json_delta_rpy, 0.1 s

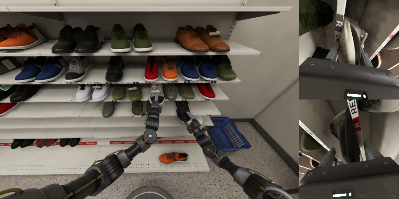R 639 -296 731, 94 34 7, 3 11 -99, 86. L 681 -54 887, 98 -18 10, -9 2 100, 55. Base. Head 0 42. Camera 134 -1 1374, 74 0 -67, 0 -100 0

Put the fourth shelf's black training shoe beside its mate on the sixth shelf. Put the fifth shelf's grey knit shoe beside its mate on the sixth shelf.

{"right": {"position": {"x": 8.2, "y": 0.2, "z": -0.8}, "rotation": {"roll": -1.2, "pitch": -1.2, "yaw": -0.1}, "grip": 0.42}, "left": {"grip": 0.41}}
